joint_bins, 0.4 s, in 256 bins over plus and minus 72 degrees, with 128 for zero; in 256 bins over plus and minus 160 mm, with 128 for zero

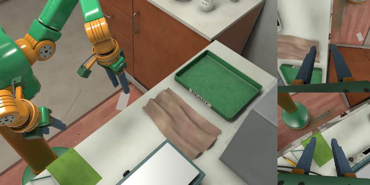R joints 121 8 -92 84 -48 80 -71, 296 71 164, -14 31 -94, 56 81 18, 36. L joints 5 133 7 119 -58 78 -55, 298 305 145, 12 15 -98, -98 -11 -14, 36. Torso joints 784. Camera 698 3 802, -43 40 -81, 68 73 1

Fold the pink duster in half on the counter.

124 134 124 136 128 109 149 116 114 129 131 118 117 124 194 115 127
